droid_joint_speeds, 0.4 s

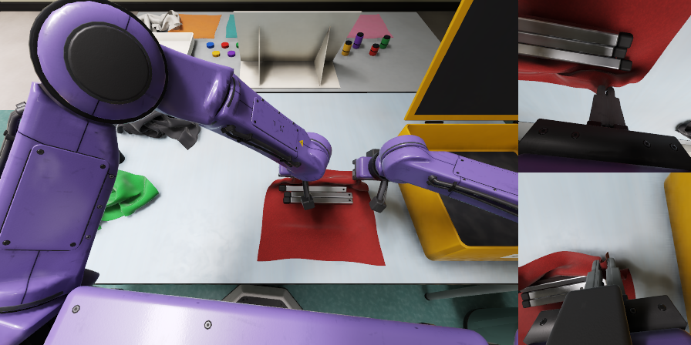R joints 96 68 71 126 -96 -77 84, 486 -240 69, 41 2 -91, 5 -100 0, 11. L joints 130 -12 45 100 -66 -50 116, 477 -56 70, 42 2 -91, -5 100 0, 2. Torso joints 651. Base. Head 6 57. Camera 120 7 613, 54 5 -84, 10 -100 0

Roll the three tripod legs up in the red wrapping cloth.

[-0.09, -0.25, 0.11, -0.13, 0.01, 0.00, -0.03, 0.94, 0.05, 0.10, -0.08, 0.13, -0.04, 0.00, 0.13, 0.98, 0.002, 0.000, 0.000, -0.156, 0.00, 0.00]
